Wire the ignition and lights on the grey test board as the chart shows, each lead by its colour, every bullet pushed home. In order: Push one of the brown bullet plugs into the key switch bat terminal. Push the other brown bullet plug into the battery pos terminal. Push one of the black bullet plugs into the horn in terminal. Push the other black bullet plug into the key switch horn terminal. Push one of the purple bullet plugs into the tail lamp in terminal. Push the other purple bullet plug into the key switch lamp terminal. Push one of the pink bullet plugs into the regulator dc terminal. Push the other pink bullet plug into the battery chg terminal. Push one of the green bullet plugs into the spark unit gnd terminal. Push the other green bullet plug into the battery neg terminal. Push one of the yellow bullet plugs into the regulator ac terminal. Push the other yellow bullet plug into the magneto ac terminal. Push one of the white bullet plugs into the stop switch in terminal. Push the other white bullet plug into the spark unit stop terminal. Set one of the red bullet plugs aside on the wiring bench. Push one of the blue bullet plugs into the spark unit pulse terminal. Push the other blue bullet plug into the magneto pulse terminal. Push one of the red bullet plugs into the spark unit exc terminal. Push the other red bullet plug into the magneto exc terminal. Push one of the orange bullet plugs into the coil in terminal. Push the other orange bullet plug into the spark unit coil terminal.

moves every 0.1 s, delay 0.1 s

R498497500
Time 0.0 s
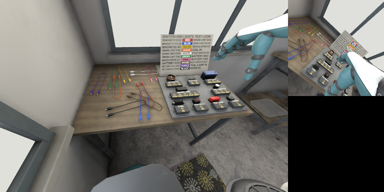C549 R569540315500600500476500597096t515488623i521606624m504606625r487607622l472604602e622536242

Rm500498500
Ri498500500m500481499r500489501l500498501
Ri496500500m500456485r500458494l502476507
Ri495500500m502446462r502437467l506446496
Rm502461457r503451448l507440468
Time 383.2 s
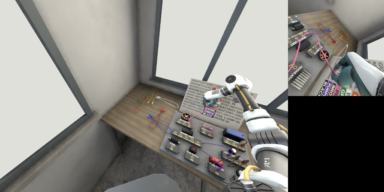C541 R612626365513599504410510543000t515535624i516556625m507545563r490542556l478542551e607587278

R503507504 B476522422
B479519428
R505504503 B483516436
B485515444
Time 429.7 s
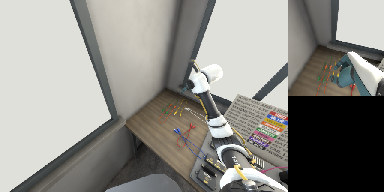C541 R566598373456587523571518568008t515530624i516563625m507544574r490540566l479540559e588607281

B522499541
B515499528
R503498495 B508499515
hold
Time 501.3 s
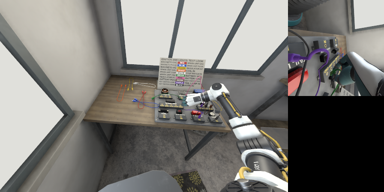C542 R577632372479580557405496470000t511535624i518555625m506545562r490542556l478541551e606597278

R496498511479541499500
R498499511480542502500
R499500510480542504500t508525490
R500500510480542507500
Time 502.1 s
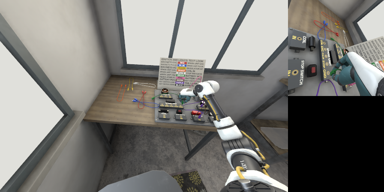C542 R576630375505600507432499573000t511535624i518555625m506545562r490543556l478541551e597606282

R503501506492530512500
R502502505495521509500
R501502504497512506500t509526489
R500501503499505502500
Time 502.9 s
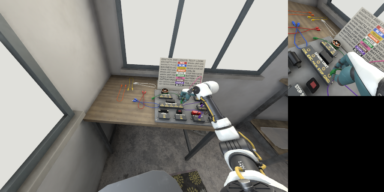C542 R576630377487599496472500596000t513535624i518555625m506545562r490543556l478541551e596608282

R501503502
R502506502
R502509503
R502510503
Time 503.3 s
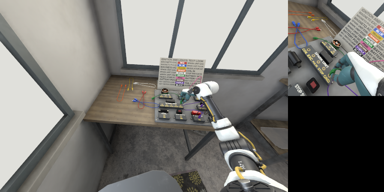C542 R576631377487599496472500596000t516535624i518555625m506545562r490543556l478541551e596608282

R501509503
R502508502
R502506501
R502506500t504526490
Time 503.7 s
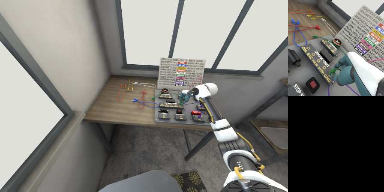C542 R576634377487599496472500596001t517535624i518555625m506545562r490543556l478541551e595609281

hold
R501505501
hold
hold
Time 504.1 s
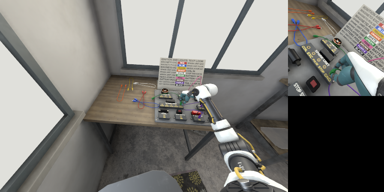C542 R576635377487599496472500596000t516535625i518555625m506545562r490543556l478541551e595609281

R501506501t505530487i503474487
R501507500t506535483i505469482
Ri505468482
R500508500t507535482
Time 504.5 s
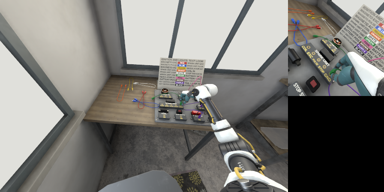C542 R576635377487599496472500596000t515535625i517555625m506545562r490543556l478541551e595609281

R500509500
hold
R501509500
hold
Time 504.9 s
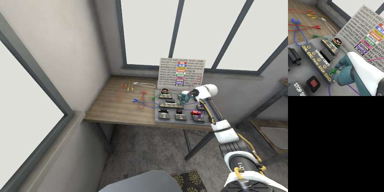C542 R576635377487599497471499596000t515536624i516555625m506545562r490543556l478541551e595609281

hold
Rt506534483
R500510500t507543475i509460473
Rt508545473i510458470
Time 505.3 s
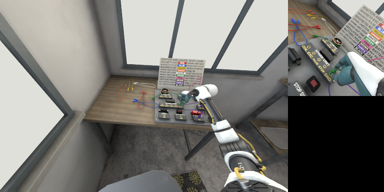C542 R576635377487599497471499596000t515536624i516556625m506545562r490543556l478541551e595609280

R500511499t508545472i510457469
R500512499
R501513499
hold
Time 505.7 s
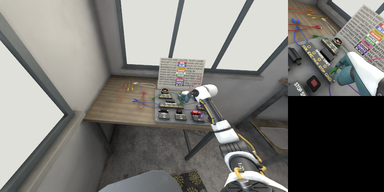C542 R576635377487599497472499596000t514540622i516560626m506545562r490543556l478541551e595609280

R500512499t508538476i511450467
R500512499
R500512499
hold
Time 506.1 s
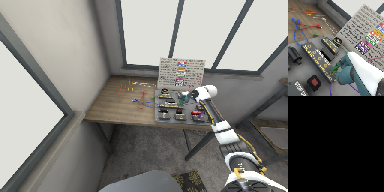C542 R576636377487599497472499596000t512547620i515565627m506545563r490543556l478541551e596610280

hold
Rt510532478
hold
hold
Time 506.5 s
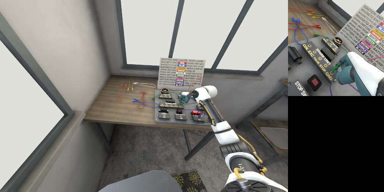C542 R576637376487599497472499596000t511548620i516566627m506545563r490543556l478541551e596610279

R500508500t509527484i510451473
R501506501t508522488i508456478
R501504501t507519491i507459482
R501503501t507517492i507462484
Rt507516493i506465486
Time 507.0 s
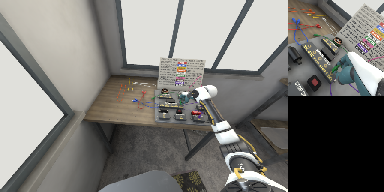C542 R576636376487599497472499596000t511546621i516565627m506545562r490543556l478541551e596609279

Rt506517492i505468486
R502505500t506518492i505470487
Rt506518493i505471488
Ri503472488
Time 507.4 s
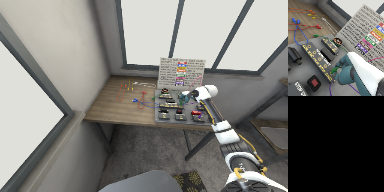C542 R576636376487599497472499596000t511542622i517561627m506545562r490543556l478541551e596609279

Rt506518493
hold
Rt506518493i503474489
R501506500t507522491i504470487
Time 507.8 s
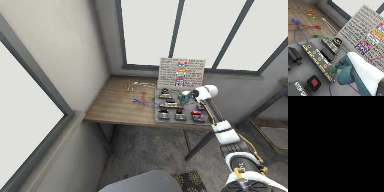C542 R576636376487599497471499596000t511540623i517560626m506545562r490543556l478541551e596609279

R500507499t507523490i504470486
R500507497i503470486
R501508497
R501508497
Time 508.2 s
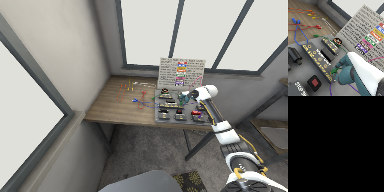C542 R576636376487599497471499596000t510540623i516559626m506545562r490543556l478541551e596609279

hold
hold
hold
R502508500
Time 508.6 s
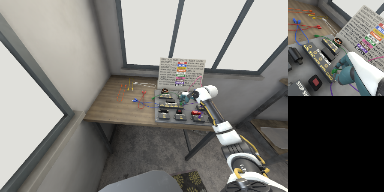C542 R576636375486599497472499596000t510540623i517559626m506545562r490543556l478541551e597609278

R502507500t508521491i504472487
R501506501t508520492i504473488
R501505501i503474489
Rt507519492i503475489
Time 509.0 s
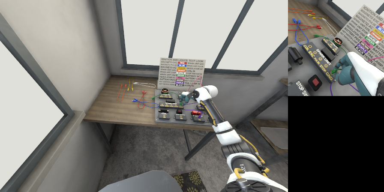C542 R576636376487599497472499596000t510540623i517559626m506545562r490543556l478541551e597609279

Rt507518493
Ri502476490
hold
hold
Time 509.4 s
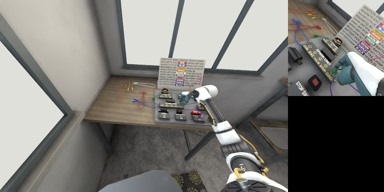C542 R576636376487599497472499596000t510539623i517559626m506545562r490543556l478541551e597609279

hold
R501501502500500500500
hold
hold
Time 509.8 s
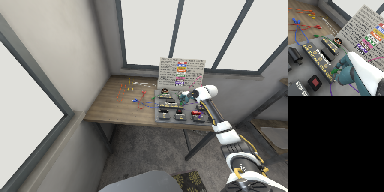C542 R576635376487599497471499596000t510539623i516558626m506545562r490543556l478541551e597609279

hold
R501501502500500500500
hold
hold
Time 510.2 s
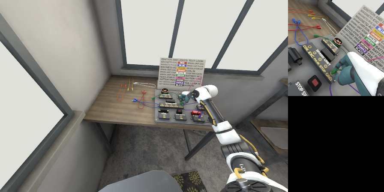C542 R576635376487599497471499596000t510538623i516558626m506545562r490543556l478541551e597609279

hold
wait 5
R501502501t504512496i502486495
R501505500499500500500t501502499i501498499
R501507500498500500500t500498500i500502500
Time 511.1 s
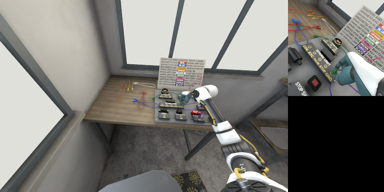C542 R576635376487599497471499596000t509538623i516558626m506545562r490543556l478541551e597609279

Rt500496500i499503500
Rt501493500i499505499m500500502r500499501l500499501
Rt503494501m500497505r500499502l501498503
Rt505497501m500500507r500498506l500498505
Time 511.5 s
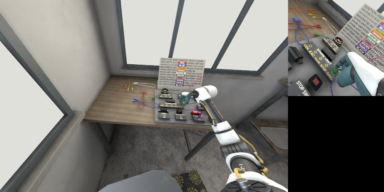C542 R576636375487599496471500596007t510532623i515563626m506545563r490543556l478541552e596609279

Ri499500500m500498509r500499504l500499504
Ri500499500m500501511r500497504
R501501502t501500500i500498500m500501511r500498503l501500502
R501499502r500499503
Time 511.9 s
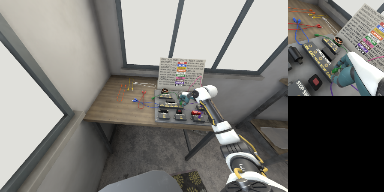C542 R576636376487599496471500596009t514531624i515565626m506543574r490540562l478539556e596609279

R500494502m500502505l500500502
R500490503i501497499m499501503r500500502l500500502
R500486504i501496499m499501501r500500502
R501487504i500498500m500500497r500501501
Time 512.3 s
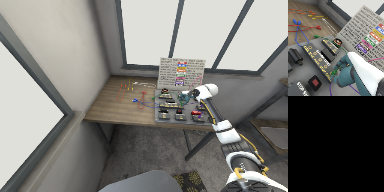C542 R576633376487599496471500596009t514531624i515564625m506545580r490539565l479539559e597608279

Rm500499495
R501498502i500501500m500499495
Ri500501500m500500498
Rm500499499
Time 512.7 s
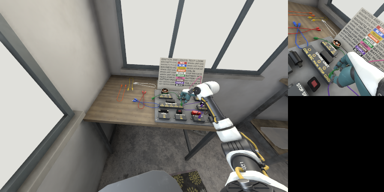C542 R576630376487599496471500596008t514531624i516562625m506544575r491540566l479539559e597607281

hold
R501497502e503496497
R501489502e501489497
R501479503e500481497
R501474502e500476497
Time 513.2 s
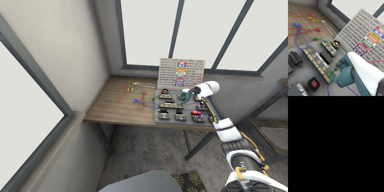C542 R575629376487599496471500596008t514531624i516563625m506543575r491540566l479539559e597607281

R501475502e499476497
R501478502e499477496
R501480503e498478496
R501486502e498480495
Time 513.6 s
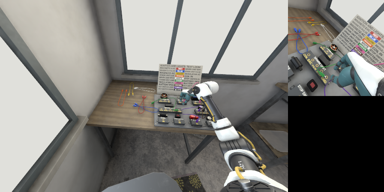C541 R575628380487599496471500596008t514531624i516563625m506543575r491540566l479539559e594608285

Re499488494
hold
hold
hold
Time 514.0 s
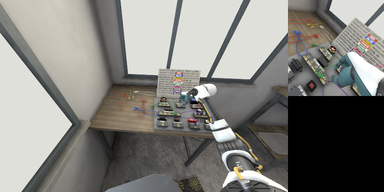C540 R574632381487599496471500596008t514531624i516563625m506543575r491540566l479539559e592610286

hold
hold
R501500502500504501500t500498500i499502500
R501501501499508502500
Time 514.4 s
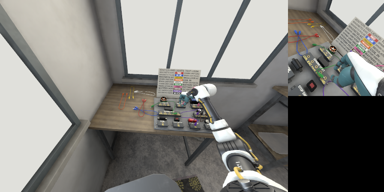C540 R574632381487599496471500596008t514531624i516563625m506543575r491540566l479539559e593609286

R501501499499515504500t501499500
R500502497499522506500i500501500
R500502496500530507500
R500502494500536509500
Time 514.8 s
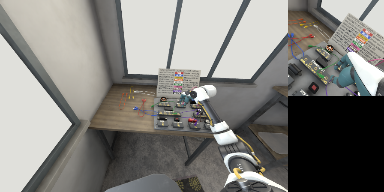C540 R574632380481598498490500599010t515529624i515564625m506543575r491540566l479539559e594611283

R500502493502540510500
R499502492503542511500
R498504492505543510500
R498505492506544509500
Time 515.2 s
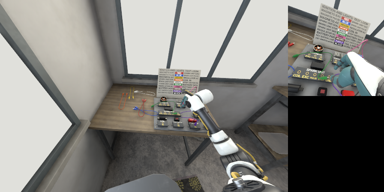C540 R573632378472595513540500592010t515529624i515564625m506543575r491540566l479539559e593616276

R498508491507544508500
R497510491508544508500
R496513491509544506500
R496515491510543504500
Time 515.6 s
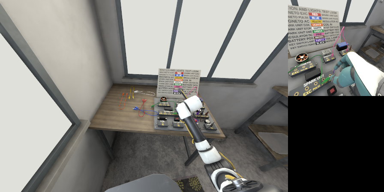C540 R572634375476589539584500554010t515529624i515564625m506543575r491540566l479539559e577628273

R495517492509542502500
R495517493509540501500
R494515495508535500500
R495512496507528499500
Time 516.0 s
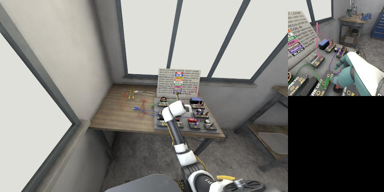C540 R572639371500582558600500500010t515529624i515564625m506543575r491540566l479539559e554635273

R497508498505520499500
R499506499503513499500
hold
hold
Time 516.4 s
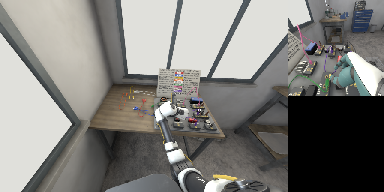C540 R571642370520577561595500470010t515529624i515564625m506543575r491540566l479539559e544635276

R501501501500500500500
hold
hold
R501499504498498501500t500498500i500502500
R503496507495496502500
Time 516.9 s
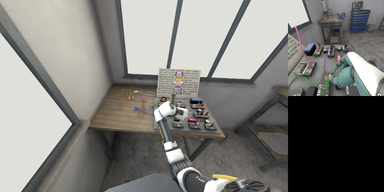C540 R571642370521577561595499468010t515529624i515564625m506543575r491540566l479539559e544635276

R505492511491492503500
R506489514487488504500
R506486517483482504500
R505485518479478504500
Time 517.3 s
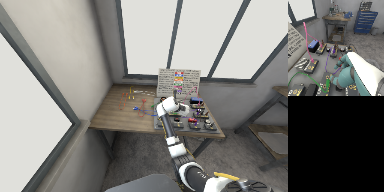C540 R572639373510585552598500480013t515527624i515566625m506543575r491540566l479539559e547632281

R504486517477473502500
R502488516476471500500
R499491513477470497500
R497493512478469494500
